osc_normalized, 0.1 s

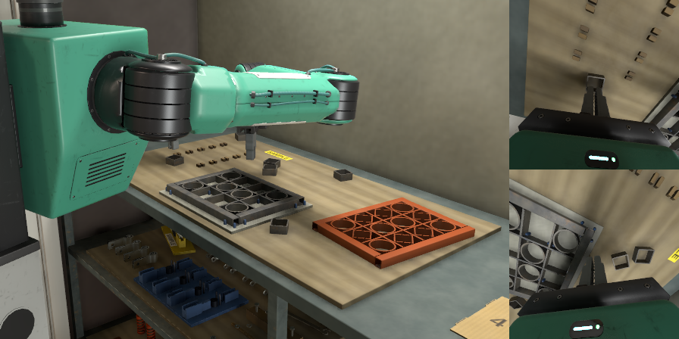R 636 -34 942, -1 0 -100, 94 34 -1, 3. L 616 224 929, 0 0 -100, -10 -100 0, 4. Base. Camera -596 -895 1422, 78 54 -33, 57 -82 1

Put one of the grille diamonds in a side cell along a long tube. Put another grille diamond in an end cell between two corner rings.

[0.096, -0.023, -0.014, 0.005, -0.009, 0.048, 0.88, 0.000, 0.000, 0.000, 0.000, 0.000, 0.000, 0.87, 0.000, 0.000, 0.000]
